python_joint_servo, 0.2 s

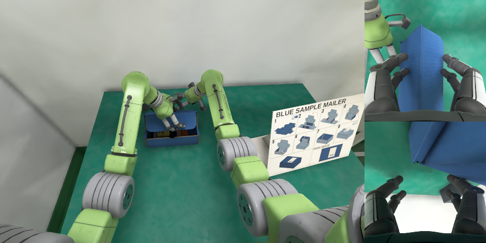R joints -5 31 23 48 52 -96 -87, 714 -47 75, 33 42 -84, -55 81 19, 90, tips 19 -53 147, 18 53 147, -18 53 147, -18 -53 147. L joints -11 -8 77 48 71 -123 62, 547 -12 165, 15 -50 -85, -99 -3 -16, 70, tips 18 43 146, 18 -43 147, -18 -44 147, -18 44 147. Torso joints 684. Base. Camera 108 -4 722, 60 -3 -80, -5 -100 0
right.servo_j([-0.081, 0.547, 0.402, 0.841, 0.916, -1.673, -1.521])
right.gripper.move(0.090)
right.move_thumb(0.019, -0.053, 0.147)
right.move_index(0.018, 0.053, 0.147)
right.move_middle(-0.018, 0.053, 0.147)
right.move_ring(-0.018, -0.053, 0.147)
left.servo_j([-0.197, -0.140, 1.338, 0.842, 1.231, -2.155, 1.087])
left.gripper.move(0.070)
left.move_thumb(0.018, 0.043, 0.146)
left.move_index(0.018, -0.043, 0.147)
left.move_middle(-0.018, -0.044, 0.147)
left.move_ring(-0.018, 0.044, 0.147)
torso.move(0.684)
base.move(0.000, 0.000, 0.000)

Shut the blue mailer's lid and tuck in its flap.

right.servo_j([-0.082, 0.549, 0.400, 0.838, 0.915, -1.671, -1.523])
right.move_index(0.018, 0.054, 0.147)
right.move_ring(-0.018, -0.053, 0.146)
left.servo_j([-0.185, -0.032, 1.289, 0.727, 1.261, -2.177, 1.101])
left.move_thumb(0.018, 0.043, 0.147)
left.move_middle(-0.018, -0.043, 0.147)
left.move_ring(-0.018, 0.043, 0.146)
